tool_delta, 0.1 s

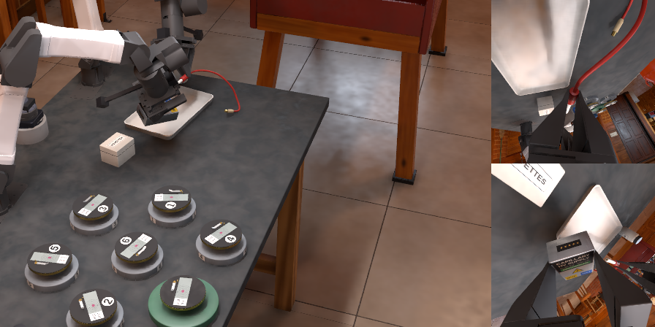R -231 995 1584, 13 81 57, -45 -47 76, 57. L -152 995 1772, 7 81 -58, 81 -38 -44, 12. Camera 1115, 0 59 81, 100 -1 0

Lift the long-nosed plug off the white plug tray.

R510515489486509479490 L494503500496500501490
